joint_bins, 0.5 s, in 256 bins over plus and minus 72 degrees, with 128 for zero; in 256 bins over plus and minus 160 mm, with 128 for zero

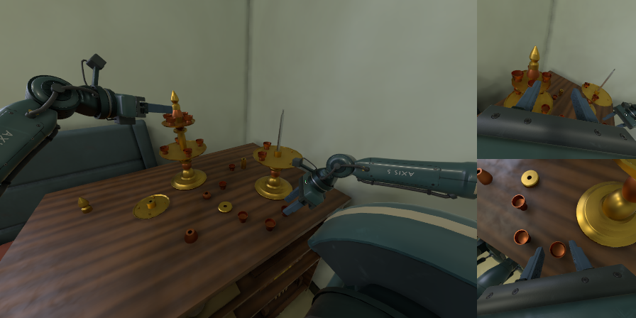R joints 73 120 -88 126 -71 47 -36, 303 -437 48, 45 29 -84, 54 -84 0, 49. L joints 88 -3 -50 53 -88 49 -26, 615 -181 348, 31 -92 -24, -95 -32 2, 60. Torso joints 265. Base. Head -39 29. Camera 100 -57 440, 68 -55 -48, -63 -78 0

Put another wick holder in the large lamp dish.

126 125 122 127 125 121 127 113 128 128 128 128 128 128 128 139 128 128 128 128 128 128
